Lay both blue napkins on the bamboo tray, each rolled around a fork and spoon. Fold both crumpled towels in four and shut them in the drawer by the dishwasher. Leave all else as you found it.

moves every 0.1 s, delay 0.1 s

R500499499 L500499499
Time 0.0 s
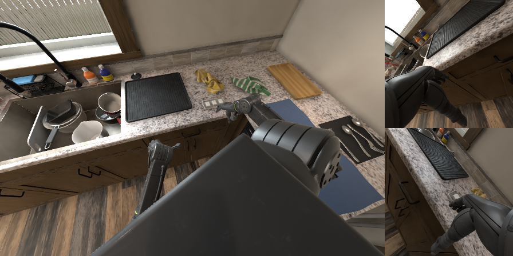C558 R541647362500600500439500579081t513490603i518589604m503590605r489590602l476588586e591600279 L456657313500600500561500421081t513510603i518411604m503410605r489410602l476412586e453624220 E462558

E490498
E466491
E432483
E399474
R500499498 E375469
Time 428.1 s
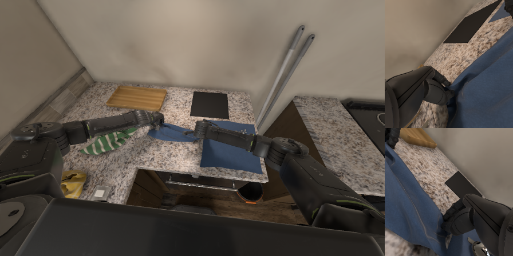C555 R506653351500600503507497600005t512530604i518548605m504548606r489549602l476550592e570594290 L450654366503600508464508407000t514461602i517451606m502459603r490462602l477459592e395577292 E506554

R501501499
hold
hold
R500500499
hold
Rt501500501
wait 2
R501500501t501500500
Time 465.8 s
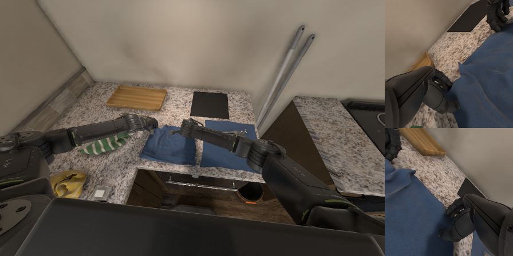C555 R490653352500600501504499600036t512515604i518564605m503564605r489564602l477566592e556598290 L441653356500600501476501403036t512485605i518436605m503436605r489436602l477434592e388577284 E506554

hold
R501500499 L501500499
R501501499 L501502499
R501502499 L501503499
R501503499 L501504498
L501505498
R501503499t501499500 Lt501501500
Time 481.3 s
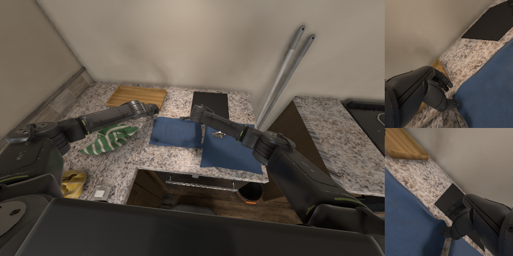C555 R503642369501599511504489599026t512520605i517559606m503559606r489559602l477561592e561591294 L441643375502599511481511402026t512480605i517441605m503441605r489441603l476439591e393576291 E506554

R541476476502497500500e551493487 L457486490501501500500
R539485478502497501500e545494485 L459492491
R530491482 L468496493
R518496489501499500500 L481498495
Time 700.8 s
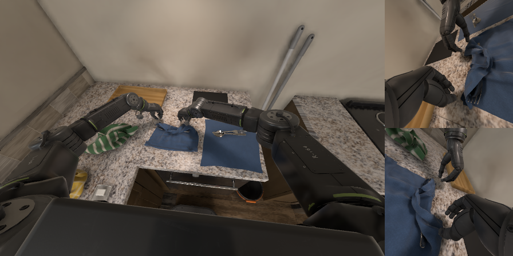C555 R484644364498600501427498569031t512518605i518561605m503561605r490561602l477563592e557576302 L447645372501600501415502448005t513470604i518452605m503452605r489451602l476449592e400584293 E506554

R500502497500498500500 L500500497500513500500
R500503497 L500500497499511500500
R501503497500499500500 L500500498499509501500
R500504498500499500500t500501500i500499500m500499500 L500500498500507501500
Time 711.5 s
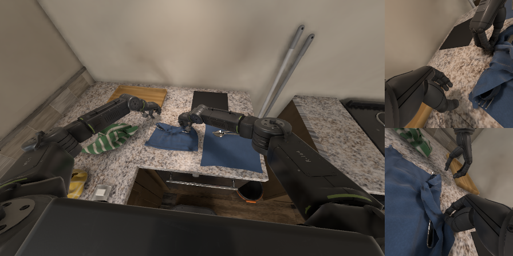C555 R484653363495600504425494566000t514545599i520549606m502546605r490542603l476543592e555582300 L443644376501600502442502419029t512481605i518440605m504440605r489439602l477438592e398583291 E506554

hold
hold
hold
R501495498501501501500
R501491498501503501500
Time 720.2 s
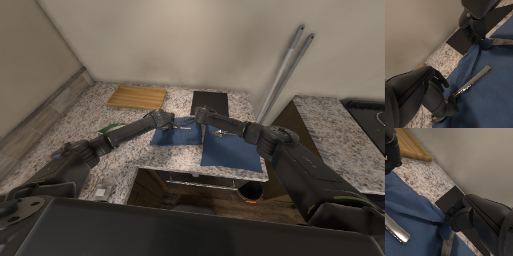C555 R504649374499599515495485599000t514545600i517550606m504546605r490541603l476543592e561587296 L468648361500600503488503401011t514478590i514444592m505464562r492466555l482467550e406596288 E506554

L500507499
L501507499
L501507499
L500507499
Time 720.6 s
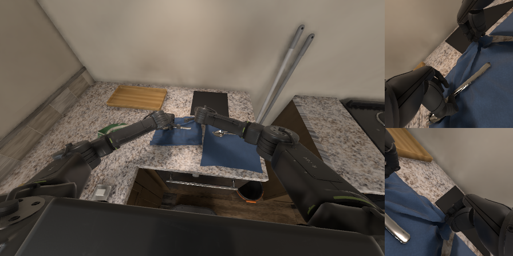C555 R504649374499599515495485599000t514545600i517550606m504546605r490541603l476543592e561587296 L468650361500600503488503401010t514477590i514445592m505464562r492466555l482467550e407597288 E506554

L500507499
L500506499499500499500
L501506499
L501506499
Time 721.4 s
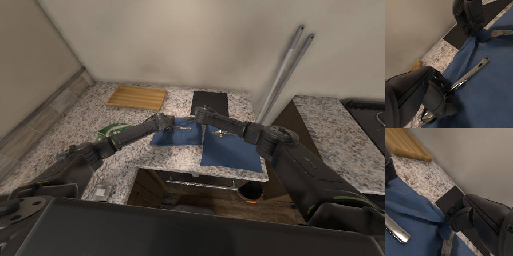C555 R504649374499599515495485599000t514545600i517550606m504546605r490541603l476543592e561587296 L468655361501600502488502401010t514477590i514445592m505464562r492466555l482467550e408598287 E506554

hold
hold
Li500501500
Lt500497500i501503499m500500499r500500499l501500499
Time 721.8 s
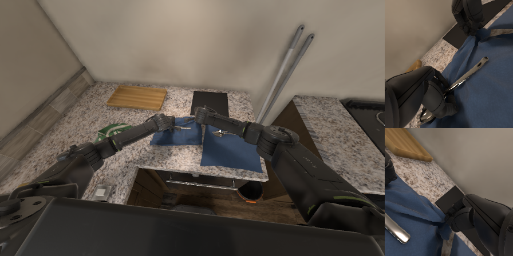C555 R504649374499599515495485599000t514545600i517550606m504546605r490541603l476543592e561587296 L468656361501600502488503401010t514477590i514445592m505464562r492466555l482467550e408599288 E506554

Lt500496499i501505498m500500497r500500497l501500498
Lt500496499
Lt500497499i500503499m500500497l500500498
Lm500500497r500500498l500500498
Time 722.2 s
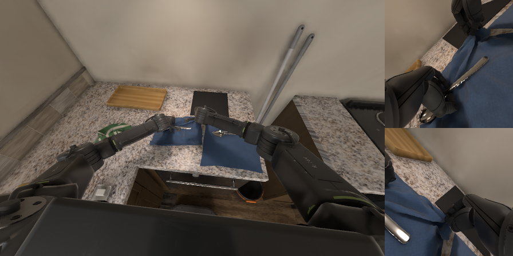C555 R504649374499599515495485599000t514545600i517550606m504546605r490541603l476543592e561587296 L468656361501600502488502401005t515474590i515449590m506464559r492467553l482467548e408599287 E506554

Lt500502501i500499502m500500504r500500503l500500502
Lt500498501i500501502
Lt500501501i500500501
Lt500497499i500504498m500499500r500499499l500500499
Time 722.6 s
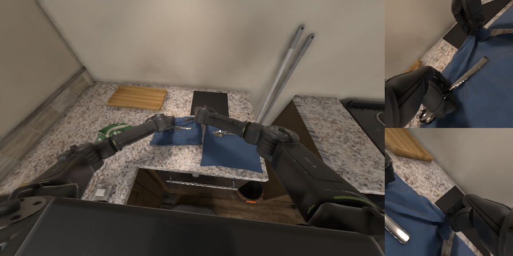C555 R504649374499599515495485599000t514545600i517550606m504546605r490541603l476543592e561587296 L468656361501600502488503401003t515472590i515450592m506464561r492467555l482467549e408599287 E506554

Lt500496498i500504498m500500497r500500497
Ll501500498
Lm500500497r500500498l501500498
Li500502500m500500497r500500498
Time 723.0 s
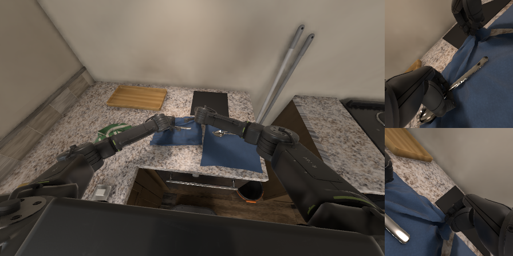C555 R504649374499599515495485599000t514545600i517550606m504546605r490541603l476543592e561587296 L468656361501600502488503401000t515469589i516453590m506464559r492467553l482467548e408599287 E506554

Lt500498500r500500498l500500498
Lm500500497r500500498l500500498
Lt500497500i500503499r500500498
Lr500499498l500499499
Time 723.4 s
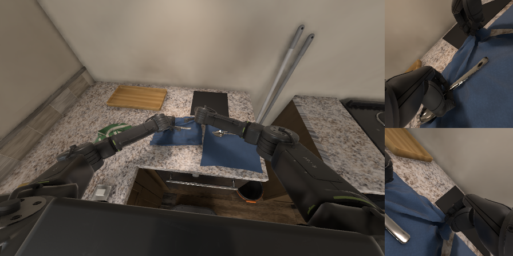C555 R504649374499599515495485599000t514545600i517550606m504546605r490541603l476543592e561587296 L468656361501600502488503401000t515469589i516453591m506464556r492467551l482467546e408599288 E506554

Lm500499499l500499499
hold
Lr499499499l500499499
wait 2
L501498499
L501496499
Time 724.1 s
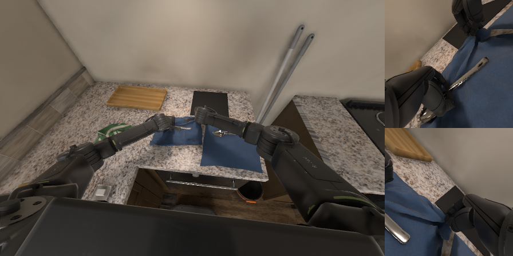C555 R504649374499599515495485599000t514545600i517550606m504546605r490541603l476543592e561587296 L468656361501600502488503401000t514469590i516453591m506463554r491465548l482465544e408599288 E506554

L500493499
L500490499
L500488499
L501487499
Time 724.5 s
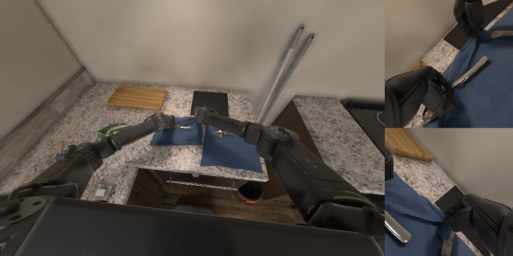C555 R504649374499599515495485599000t514545600i517550606m504546605r490541603l476543592e561587296 L468654361501600502488503401000t514469590i516453591m506463554r491465548l482465544e408598287 E506554

L501488499
L501489500501500501500
L501492500
L501494499t501496498i501504499r500499500
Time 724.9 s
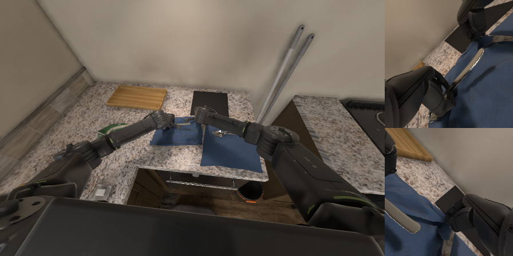C555 R504649374499599515495485599000t514545600i517550606m504546605r490541603l476543592e561587296 L468650361501600503488503401000t514469590i516453591m506463554r491465548l482465544e407597288 E506554

L501496499
hold
hold
hold
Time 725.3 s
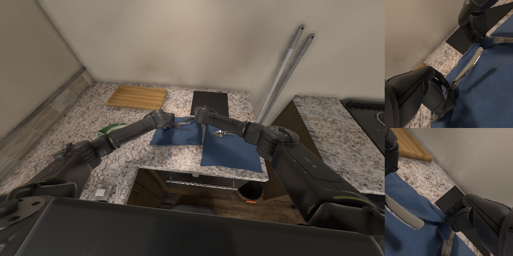C555 R504649374499599515495485599000t514545600i517550606m504546605r490541603l476543592e561587296 L468649362500600503488503401000t515469590i516454592m506463554r491464548l482465544e407597288 E506554

L496499500
L490500501t500497499i500502499
L482500504
L476501505
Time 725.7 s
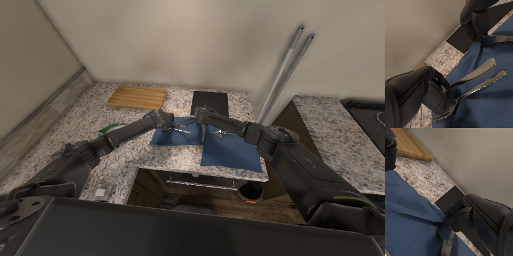C555 R504649374499599515495485599000t514545600i517550606m504546605r490541603l476543592e561587296 L466649362500600503488503401000t515466589i516456591m506463554r491464548l482465544e406596288 E506554

L473501507
L472501507i500503499
L472501508
L472500508
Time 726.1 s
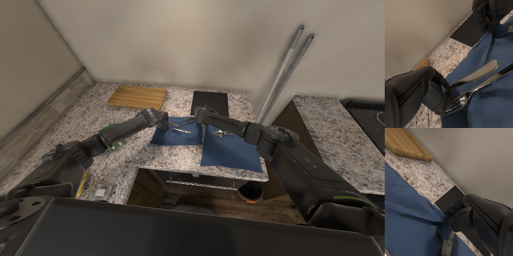C555 R504649374499599515495485599000t514545600i517550606m504546605r490541603l476543592e561587296 L457650365500600503488503401000t515466589i516456591m506463554r491464548l482465544e402594286 E506554

L472500509t500497499
L472500509
L472500510500499500500
L473500510
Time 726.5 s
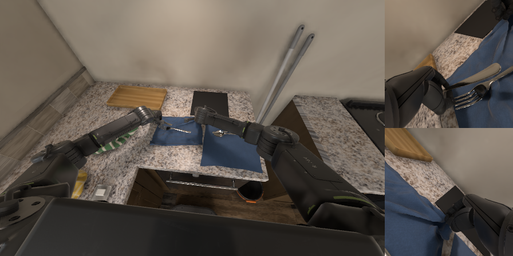C555 R504649374499599515495485599000t514545600i517550606m504546605r490541603l476543592e561587296 L448650368500600503488503401000t515466589i516456591m506463554r491464548l482465544e399592285 E506554

L473500511e495491503
L473500511500499500500
L473499511
L473499510500499500500
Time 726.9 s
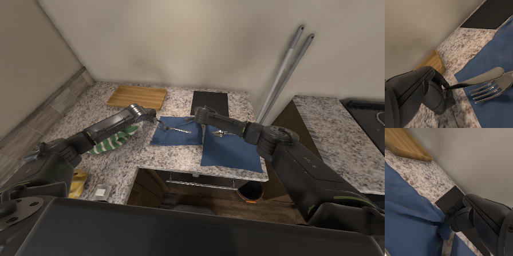C555 R504649374499599515495485599000t514545600i517550606m504546605r490541603l476543592e561587296 L438651372501600503489503401000t515466590i516456591m506463554r491464548l482465544e396589285 E506554

L473499509
L473499508
L472500507
L471500506
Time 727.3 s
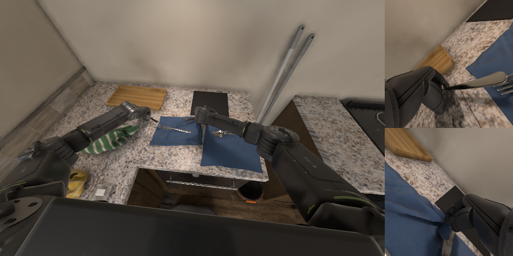C555 R504649374499599515495485599000t514545600i517550606m504546605r490541603l476543592e561587296 L429651375501600503489503401000t515466590i516456591m506463554r491464548l482465544e395587285 E506554

L471500505
L472500504
L472500504
L472500504
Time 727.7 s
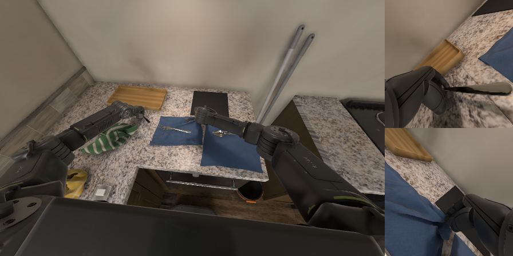C555 R504649374499599515495485599000t514545600i517550606m504546605r490541603l476543592e561587296 L419652378501600503489503401000t515466590i516456591m506463554r491464548l482465544e394585285 E506554

L473500504
L476500503
L481499501
L487499500
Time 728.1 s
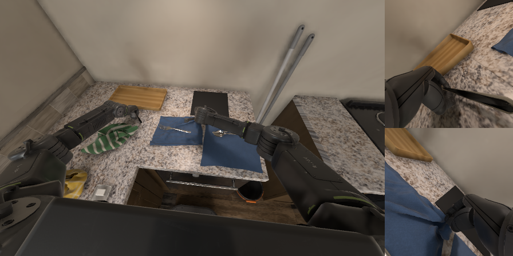C555 R504649374499599515495485599000t514545600i517550606m504546605r490541603l476543592e562587296 L410652379501600503489503401000t515466590i516456591m506463554r491464548l482465544e393584285 E506554

L493499499
hold
hold
hold
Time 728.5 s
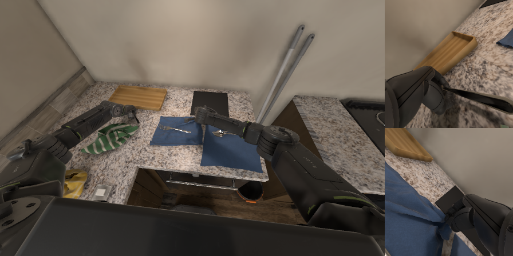C555 R504649374499599515495485599000t514545600i517550606m504546605r490541603l476543592e562587296 L407652380500600503489503401000t515466590i516456591m506463554r491464548l482465544e393584285 E506554

L501499499500497500500
L502498499500494500500
L502498500500490500500
L503499500500488500500
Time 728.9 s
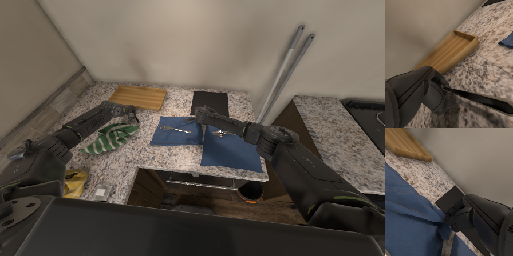C555 R504649374499599515495485599000t514545600i517550606m504546605r490541603l476543592e562587296 L407652380501600503493503400000t515466590i516456591m506463554r491464548l482465544e393584285 E506554

L502499500500486501500
L503499501500485501500
L502499501500485501500
L503500500501485500500
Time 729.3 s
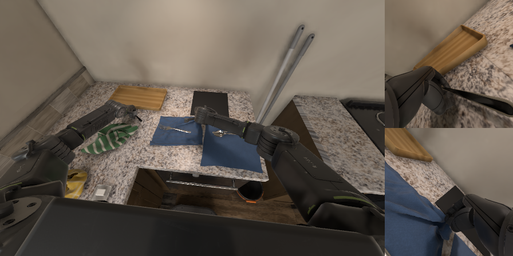C555 R504649374499599515495485599000t514545600i517550606m504546605r490541603l476543592e562587296 L408652380500600502509502400000t515466590i516456591m506463554r491464548l482465544e394585285 E506554

L503500500501485500500e507503505
L503500500501485500500
L503499500500485501500
L503500500500485500500
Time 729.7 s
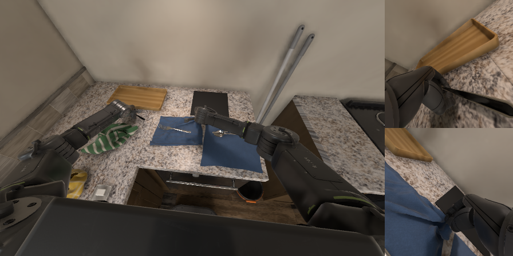C555 R504649374499599515495485599000t514545600i517550606m504546605r490541603l476543592e561587296 L408653381499600503526503404000t515466590i516456591m506463554r491464548l482465544e396587286 E506554

L503500500500485500500
L503501500500485500500
L503502499500485501500
L503503499500485501500
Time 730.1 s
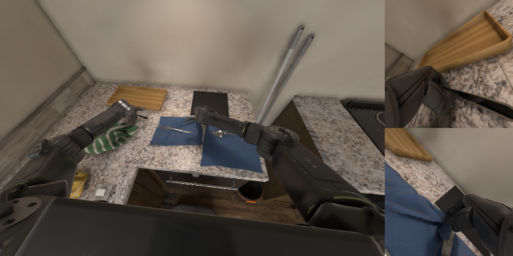C555 R504649374499599515495485599000t514545600i517550606m504546605r490541603l476543592e561587296 L409653381499600503543503410000t515466590i516456591m506463554r491464548l482465544e398588288 E506554

L503504499500486501500
L503504499500488500500
L503503499500490500500
L502501499500493500500
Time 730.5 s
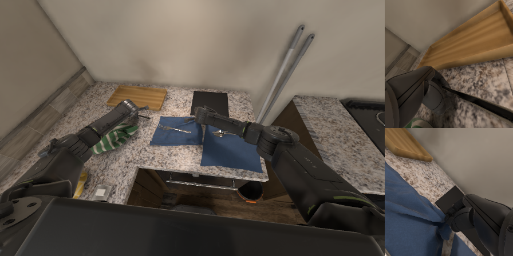C555 R504649374499599515495485599000t514545600i518550606m504546605r490541603l476543592e561587296 L410655381498600502556503417000t515466590i516456591m506463554r491464548l482465544e402590290 E506554

L501500499
hold
hold
L501499499i501503498
L501499499500499500500t500498499i500502499m500500502r500500501l500500501
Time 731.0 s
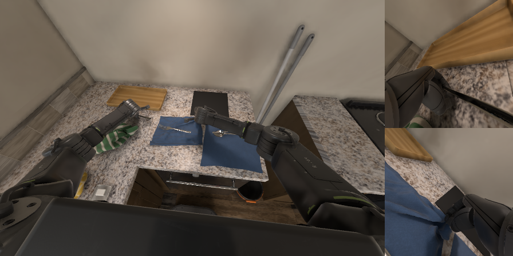C555 R504649374499599515495485599000t514545600i518550606m504546605r490541603l476543592e561587296 L410656381498600502560503420000t515466590i516456591m506463554r491464548l482465544e404591291 E506554

Lt500501500i500498500m500501504r500502503l500500503
Lt500503501i499496501r500502506l500501503
Lm499500506
Ll500501502
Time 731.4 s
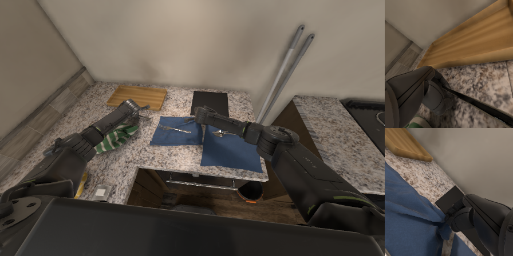C555 R504649374499599515495485599000t514545600i518550606m504546605r490541603l476543592e561587296 L410656381498600502561502421000t515467590i516454592m506464558r491466551l482466546e404591291 E506554

Lt500503500i500497500r500500502
Lt500504500i500497500
Lt500502500m500500501l500500501
L501498499501500500500t500505500i499495499
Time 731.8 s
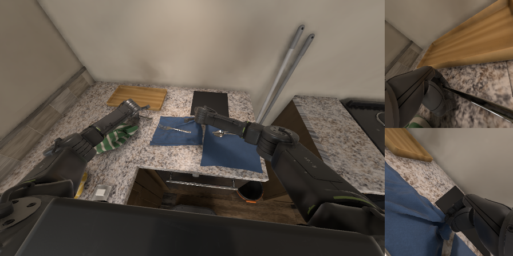C555 R504649374499599515495485599000t514545600i518550606m504546605r490541603l476543592e561587296 L410656381498600502561502421001t514470590i515451592m505463562r491466555l481466548e404591291 E506554

Lt500502500i499498499l501500501
Lt500507500i499494499
Lt500503500i500498500
Lt499507500i499493500
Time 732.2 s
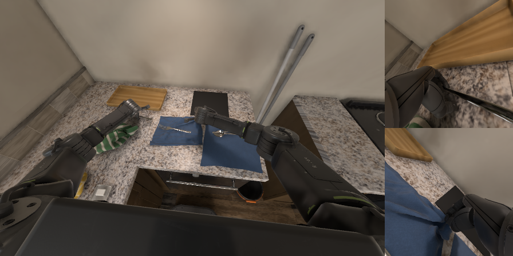C555 R504649374499599515495485599000t514545600i518550606m504546605r490541603l476543592e561587296 L410656381498600502561503421007t514474590i515447591m505463562r491466555l482467549e404591291 E506554

Lt500503500i500497500l500501501
Lt499507501i499493500
Lt499505500
hold
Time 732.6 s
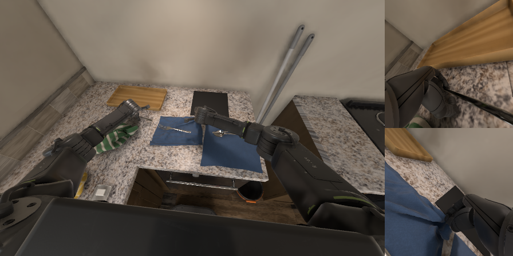C555 R504649374499599515495485599000t514545600i518550606m504546605r490541603l476543592e561587296 L410656381498600502561503421016t514480591i514441591m505463562r491466555l482467550e404591291 E506554

hold
Lt500501500
Lt500502500i500499500
hold
Lt500501500
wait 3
L501488498500501501500
L502478497500503501500
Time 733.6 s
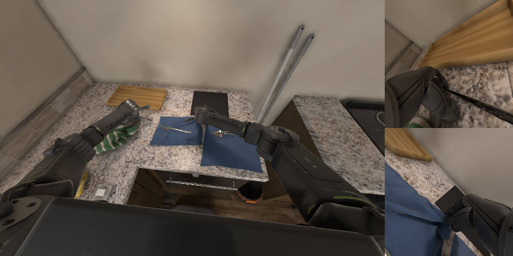C555 R504649374499599515495485599000t514545600i518550606m504546605r490541603l476543592e561587296 L410656382498600502561503421023t513486591i514436591m505463562r491466555l482467550e404591291 E506554

L503469495500505501500
L506468492500508500500i500501500
L513472490500512500500t500499500
L522479488500516500500t500498500i500502500
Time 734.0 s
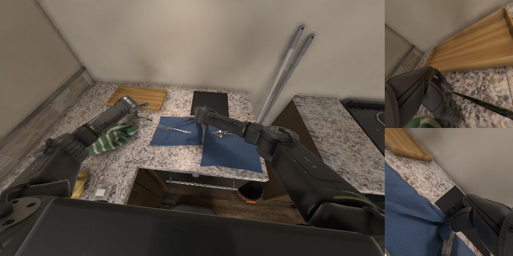C555 R504649374499599515495485599000t514545600i518550606m504546605r490541603l476543592e561587296 L410648380498600503557504418023t513486591i514436591m505463562r491466555l482467550e400589289 E506554

L531485485500519500500i500502500e488492494
L539489483500521500500i500502500
L542493482499522500500
L544496482499522500500t501497499i501504499m500500498r500499498l500499498
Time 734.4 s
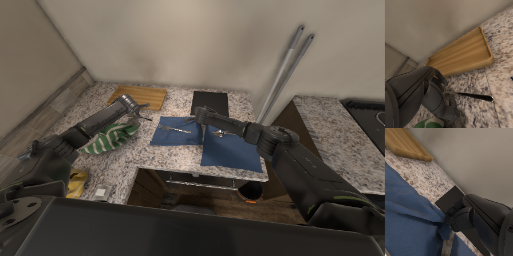C555 R504649374499599515495485599000t514545600i517550606m504546605r490541603l476543592e561587296 L419642377498600504539504408020t513484591i514439591m505463562r491466555l482467550e395586286 E506554

L546498481499522499500t501498500i500501500m501500500r500499500l501500500
L547500480500523499500t500498500i500503500m500500499r500500499
L549501480500524499500m500500501r500500501l500500501
L550502479500524500500i500501500
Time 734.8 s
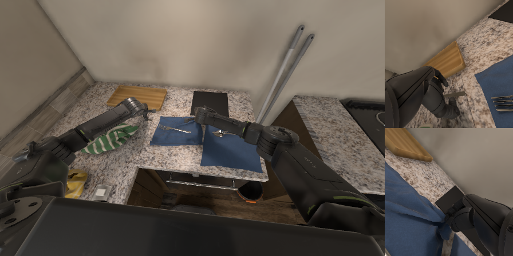C555 R504649374499599515495485599000t514545600i517550606m504546605r490541603l476543592e561587296 L434641371499600503515504401017t514482590i514441591m505463562r492466555l482467550e394586285 E506554

L551503480500522500500t500497499i500503499m500500499r500500499l500500499
L551505480500519500500t501496500i500503500m500500501r500500501l501500500e510506507
L549507481500513499500t500498500i500502500m500500501r500501500
L546508483500508499500t500498500i500503500m500500498r500500498l500500499
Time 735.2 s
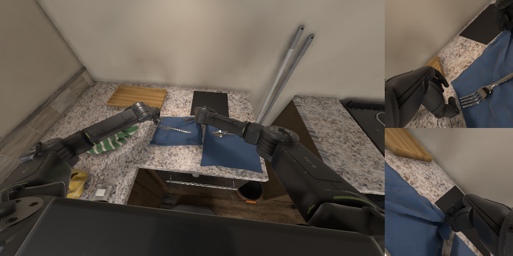C555 R504649374499599515495485599000t514545600i517550606m504546605r490541603l476543592e561587296 L450642364499600504489504401013t514479590i514444591m505463561r492466555l482467549e396588285 E506554

L540514485t500498500i500501500m500500501r500500501l500500501
L534519487t500499500i500502500m500500499r500499500l499500500
L526520490i500500501m500500501r500500501l500500501
L519516493t500499500i500502500
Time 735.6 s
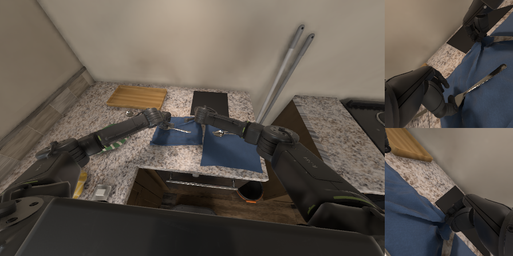C555 R504648374499599515495485599000t514545600i517550606m504546605r490541603l476543592e561587296 L464646360500600504482504402009t514477590i515446591m505464562r492466555l482467550e401593287 E506554

L511510495500500500500i500499500m500500501
hold
Li500499500
hold
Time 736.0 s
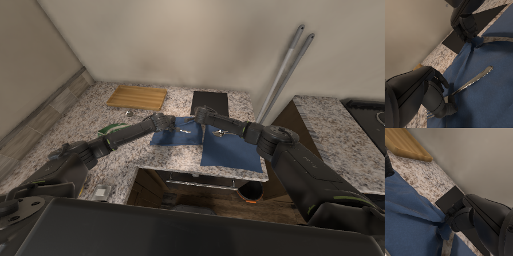C555 R504648374499599515495485599000t514545600i517550606m504546605r490541603l476543592e561587296 L469651358500600504482504402009t514476590i515445591m505464562r492466555l482467550e405596287 E506554

L500499499
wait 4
L500499499
hold
hold
hold
L501501500
L501503500t501500500i500501500
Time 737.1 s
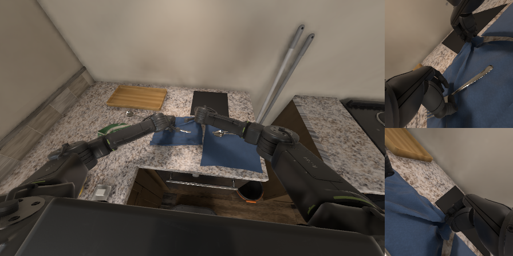C555 R504648374499599515495485599000t514545600i517550606m504546605r490541603l476543592e561587296 L469651358500600504482504402009t514476590i515445592m505464562r492466555l482467550e405596287 E506554

L501505500
L501506500
L500507500t500499500
L501507500500501500500
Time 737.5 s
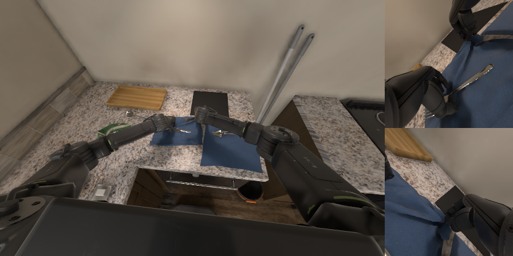C555 R504648374499599515495485599000t514545600i517550606m504546605r490541603l476543592e561587296 L469653358500600503482504402008t515476590i515446592m505464562r492466555l482467550e405596287 E506554

L501506500i500501500
L501506500t500497499i500504499m500500499r500500499l500500499
L500505500t500501500i500501500m500499500r500500501l501500500
L501504499t500500501m500499500r500500501
